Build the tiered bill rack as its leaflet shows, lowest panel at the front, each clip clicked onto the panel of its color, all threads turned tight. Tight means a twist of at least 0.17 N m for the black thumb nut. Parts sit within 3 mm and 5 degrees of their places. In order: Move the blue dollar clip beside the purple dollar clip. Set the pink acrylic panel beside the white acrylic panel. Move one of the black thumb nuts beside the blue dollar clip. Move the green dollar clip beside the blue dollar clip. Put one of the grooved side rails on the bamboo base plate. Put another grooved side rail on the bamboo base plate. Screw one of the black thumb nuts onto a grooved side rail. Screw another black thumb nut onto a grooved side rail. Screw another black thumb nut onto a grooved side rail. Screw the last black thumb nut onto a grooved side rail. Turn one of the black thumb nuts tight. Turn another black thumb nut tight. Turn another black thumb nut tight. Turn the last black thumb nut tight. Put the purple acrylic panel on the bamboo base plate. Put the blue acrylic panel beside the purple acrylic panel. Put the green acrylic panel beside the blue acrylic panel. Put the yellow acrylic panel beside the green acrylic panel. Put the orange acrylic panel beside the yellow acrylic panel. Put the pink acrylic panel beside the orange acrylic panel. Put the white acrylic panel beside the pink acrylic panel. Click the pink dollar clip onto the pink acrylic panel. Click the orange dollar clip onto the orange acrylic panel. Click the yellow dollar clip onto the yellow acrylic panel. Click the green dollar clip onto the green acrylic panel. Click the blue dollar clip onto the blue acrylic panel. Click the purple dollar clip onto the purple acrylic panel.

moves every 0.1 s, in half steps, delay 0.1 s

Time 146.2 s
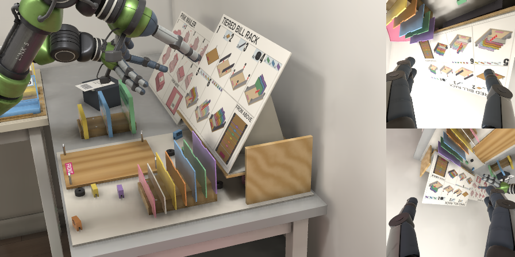C524 R481572500533570563412500547126t500425646i512574647m488574647e387592487 L468614588585545472531500595126t500575645i512426647m488426647e331598598

R498548500e502550500 L498550502e502550500
R498548500e502550500 L498548502e502550500
R498546500e502550500 L498546502e502550500
R496548501e502550500 L498548500e502550500
R496546501e502550500 L498546500e502550500
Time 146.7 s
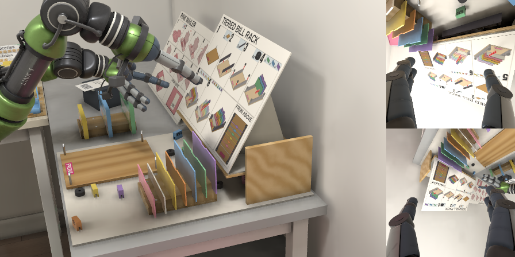C524 R481583500533570563412500547126t500425646i512574647m488574647e387603487 L469625588585545472531500595126t500575645i512426647m488426647e331609598

R496548501e500550500 L498548500e502550500
R498546502e502548500 L498546502e502550500
R498548502e502550500 L496548501e500550500
R498548502e502550500 L496548501e500550500
R498550500e500550500 L498550502e502550500
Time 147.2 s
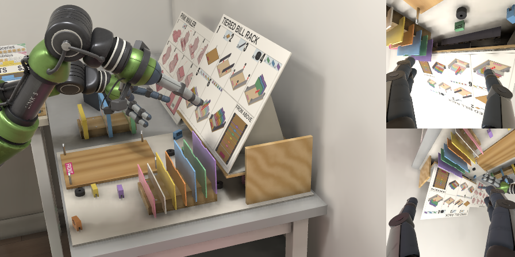C524 R481595500533570563412500547126t500425646i512574647m488574647e387617487 L468637588585545472531500595126t500575645i512426647m488426647e331622598

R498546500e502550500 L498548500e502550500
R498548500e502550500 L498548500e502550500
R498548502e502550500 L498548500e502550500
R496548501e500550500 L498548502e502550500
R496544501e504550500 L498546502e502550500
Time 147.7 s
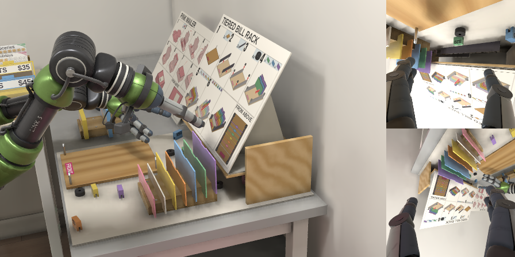C524 R481606500533570563412500547126t500425646i512574647m488574647e387628487 L468648588585545472531500595126t500575645i512426647m488426647e331633598

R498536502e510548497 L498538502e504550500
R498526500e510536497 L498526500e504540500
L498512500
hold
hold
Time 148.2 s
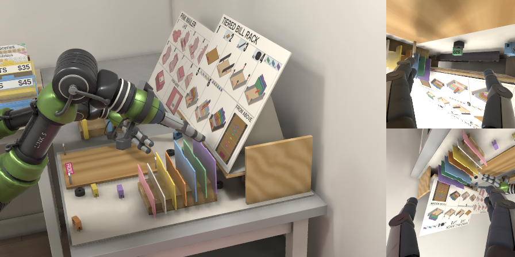C524 R481611500533570563412500547126t500425646i512574647m488574647e389634486 L469653588585545472531500595126t500575645i512426647m488426647e331641598

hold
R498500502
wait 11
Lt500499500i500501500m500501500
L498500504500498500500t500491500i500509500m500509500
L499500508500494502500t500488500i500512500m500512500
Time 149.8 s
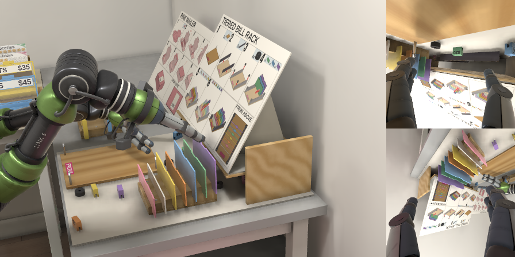C524 R481611500533571563412500547126t500425646i512574647m488574647e389634486 L468653588585545472531500595126t500574646i512427647m488427647e331641598

L501500512500488504500t500489500i500511500m500511500
L502500516497482506500t500489500i500511500m500511500
L502500520497476508500t500489500i500511500m500511500
L501502524497472510500t500489500i500511500m500511500
L501500524497470510500t500489500i500511500m500511500
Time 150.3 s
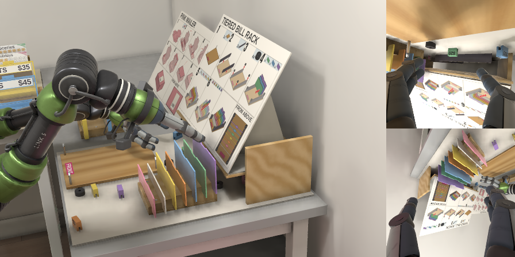C524 R481611500533571563412500547126t500425646i512574647m488574647e389634486 L469654591586548482519503598095t500557646i512445647m488445647e334640597

L503502525497470512500t500489500i500511500m500511500
L503502527499470512500t500489500i500511500m500511500
L503502527499470512500t500489500i500511500m500511500
L503500527499468510500t500489500i500512500m500512500
L503500525497468510500t500488500i500512500m500512500
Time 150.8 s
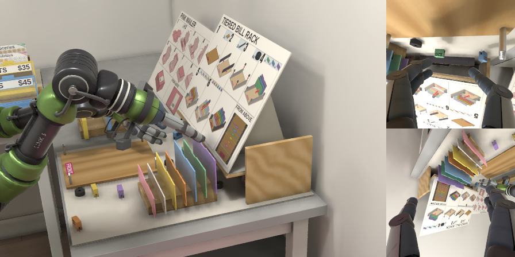C524 R481611500533571563412500547126t500425646i512574647m488574647e389634486 L470654597583555500496505600063t500541646i512460647m488460647e342639596

L503500527497470510500t500488500i500512500m500512500
L503502527497470512500t500488500i500512500m500512500
L505502527497470512500t500490497i500508498m500508498
L505502527499470512500t500496500i500503500m500503500
L503502527499470510500t500491497i500507498m500507498
